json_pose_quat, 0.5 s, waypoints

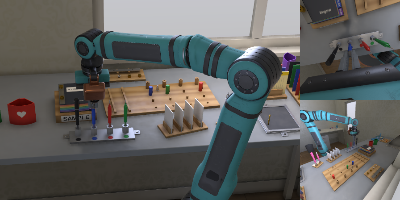R 214 392 135, -1 -1 -100, 35 -94 0, 10. Camera -1189 -23 1047, 84 13 -52, 17 -98 3
{"arm": {"position": [0.214, 0.392, 0.135], "rotation": [0.003, 0.984, 0.176, -0.007], "gripper": 0.010}}

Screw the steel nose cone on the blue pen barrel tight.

{"arm": {"rotation": [0.005, 1.000, -0.019, -0.004], "gripper": 0.000}}
